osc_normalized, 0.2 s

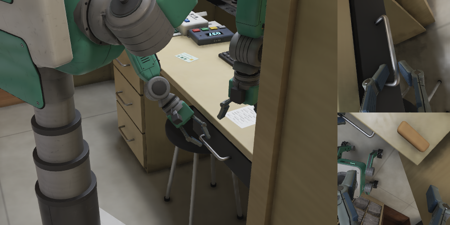R 335 -336 213, 0 0 -100, 0 -100 0, 116. L 440 -130 34, 25 -66 -71, -74 34 -58, 22. Base. Camera -556 -875 854, 64 58 -50, 66 -75 -1

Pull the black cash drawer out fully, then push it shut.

[0.000, 0.000, 0.000, 0.000, 0.000, 0.000, -1.00, -0.076, 0.154, 0.157, 0.000, 0.000, 0.000, 0.62, 0.000, 0.000, 0.000]
